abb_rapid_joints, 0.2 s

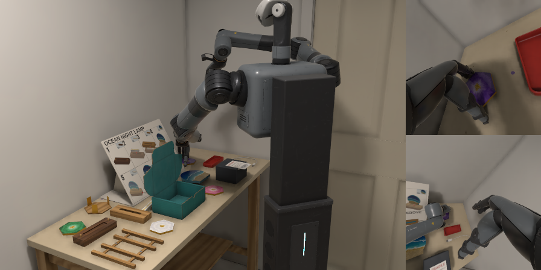R joints 100 34 -68 88 -112 88 -105, 531 100 432, 0 0 -100, 100 0 0, 96, tips 17 -13 122, 29 106 123, 6 107 125, -13 40 67. L joints 43 26 -54 50 39 -32 22, 718 196 14, 3 2 -100, -97 26 -3, 96, tips 17 13 122, 29 -106 123, 6 -107 125, -13 -40 67. Torso joints 788. Base. Camera -1236 675 762, 92 -27 -29, -29 -96 -2
T_ROB_R: MoveAbsJ [99.9,34.2,-68.2,88.5,-111.9,88.5,-105.4], vmax, fine, tool0;
T_ROB_R: g_MoveTo 96.0;
T_ROB_R: Set_thumb [16.8,-13.0,121.8];
T_ROB_R: Set_index [29.1,105.9,123.5];
T_ROB_R: Set_middle [5.6,107.0,124.6];
T_ROB_R: Set_ring [-13.1,40.4,67.2];
T_ROB_L: MoveAbsJ [43.0,26.4,-54.1,49.7,38.9,-31.6,22.3], vmax, fine, tool0;
T_ROB_L: g_MoveTo 96.0;
T_ROB_L: Set_thumb [16.8,13.1,121.8];
T_ROB_L: Set_index [29.1,-106.0,123.5];
T_ROB_L: Set_middle [5.6,-107.2,124.5];
T_ROB_L: Set_ring [-13.1,-39.8,67.3];
Set_torso [787.6];
Set_base [0.0,0.0,0.0];

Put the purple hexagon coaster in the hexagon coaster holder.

T_ROB_R: MoveAbsJ [99.8,34.1,-68.2,88.2,-111.9,88.4,-105.6], vmax, fine, tool0;
T_ROB_R: Set_thumb [16.8,-12.7,121.9];
T_ROB_R: Set_ring [-13.5,39.6,67.7];
T_ROB_L: MoveAbsJ [43.5,25.5,-54.4,47.7,39.6,-30.7,21.5], vmax, fine, tool0;
T_ROB_L: Set_thumb [16.9,12.7,121.9];
T_ROB_L: Set_middle [5.6,-107.0,124.6];
T_ROB_L: Set_ring [-13.0,-39.9,67.4];
